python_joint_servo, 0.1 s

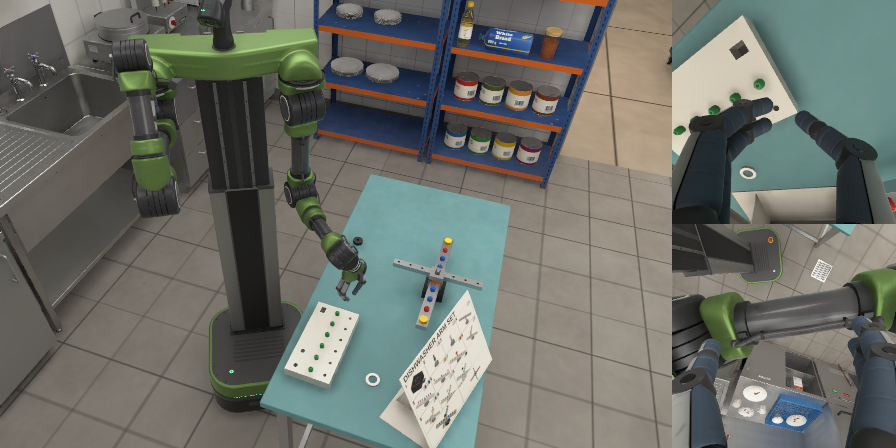R joints -4 81 128 -3 111 2, 253 -203 1658, 0 0 -100, 100 0 0, 126, tips 0 -75 146, 12 74 147, -12 74 147. L joints 16 -10 106 -35 -101 -86, 361 351 980, 3 -8 -100, -42 90 -8, 22, tips 0 20 145, 12 -19 146, -12 -19 147. Torso joints 844. Base. Camera 1565 55 2451, -72 14 -68, 16 99 3
right.servo_j([-0.076, 1.415, 2.241, -0.051, 1.930, 0.041])
right.gripper.move(0.126)
right.move_thumb(0.000, -0.075, 0.146)
right.move_index(0.012, 0.074, 0.147)
right.move_middle(-0.012, 0.074, 0.147)
left.servo_j([0.271, -0.181, 1.857, -0.615, -1.756, -1.499])
left.gripper.move(0.022)
left.move_thumb(0.000, 0.020, 0.145)
left.move_index(0.012, -0.019, 0.146)
left.move_middle(-0.012, -0.019, 0.147)
torso.move(0.844)
base.move(0.000, 0.000, 0.000)

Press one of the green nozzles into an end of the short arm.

right.servo_j([-0.076, 1.415, 2.240, -0.052, 1.931, 0.041])
left.servo_j([0.154, -0.193, 1.780, -0.580, -1.705, -1.402])
left.move_thumb(0.000, 0.020, 0.146)
left.move_index(0.012, -0.020, 0.146)
